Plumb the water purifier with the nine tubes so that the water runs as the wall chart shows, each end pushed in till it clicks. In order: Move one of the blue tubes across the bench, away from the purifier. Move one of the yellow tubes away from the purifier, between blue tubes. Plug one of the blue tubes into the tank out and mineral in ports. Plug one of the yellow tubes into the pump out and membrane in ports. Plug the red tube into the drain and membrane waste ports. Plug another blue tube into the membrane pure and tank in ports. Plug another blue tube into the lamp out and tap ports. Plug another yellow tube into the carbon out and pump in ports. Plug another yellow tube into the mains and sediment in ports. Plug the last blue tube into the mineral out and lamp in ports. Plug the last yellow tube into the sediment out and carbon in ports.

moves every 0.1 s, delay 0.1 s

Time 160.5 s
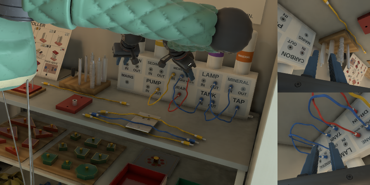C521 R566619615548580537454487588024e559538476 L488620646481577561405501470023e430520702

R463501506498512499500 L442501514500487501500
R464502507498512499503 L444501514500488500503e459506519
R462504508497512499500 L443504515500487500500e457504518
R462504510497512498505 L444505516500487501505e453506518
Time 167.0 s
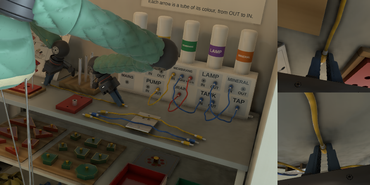C521 R496669641560576476537500593014e528579556 L396669687465593513463499407013e321543717

hold
L500498499
R500493499 L500493499
R500485498 L500485498
R499473497e504489502 L499472497
R499463495e507482502 L498461496
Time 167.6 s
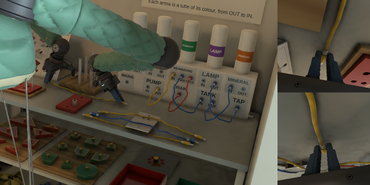C521 R496665641560577476537500593014e529578556 L396665687465593513463499407013e320542717

R498456492e509479500 L497456492
R497454489500499500500e511469501 L497456488501501500500
R501454486500494500500e515453501 L502456484501505500500
R506454484500489500500e517452495 L510458482500510501500
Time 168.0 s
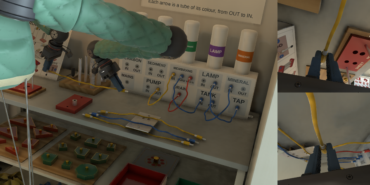C521 R495647638560577478534500594014e534568554 L395647683466593514462500408013e310538714

R510460484500486500500e518459487 L517462481500514501500
R512469486499485500500 L522468481500516501500
R513472488499484500500 L525472481500518500500
R512474489500483500500 L526475482500519500500e531495511
